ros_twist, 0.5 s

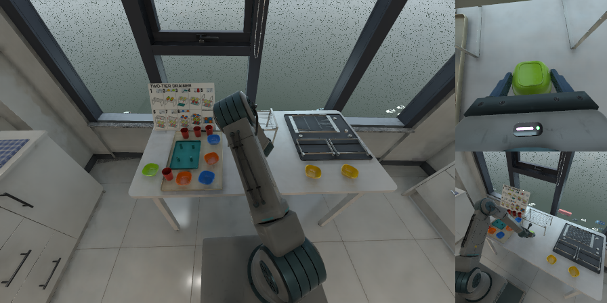R 654 -55 52, 63 -3 -78, -3 -100 1, 81. Base. Camera 2 145 792, 66 -4 -75, -6 -100 0

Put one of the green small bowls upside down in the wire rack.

twist: {linear: {x: 0.056, y: 0.065, z: 0.227}, angular: {x: -0.01, y: -0.21, z: -0.01}}
gripper: {position: 0.078}
cmd_vel: {linear: {x: 0.000, y: 0.000}, angular: {z: 0.000}}
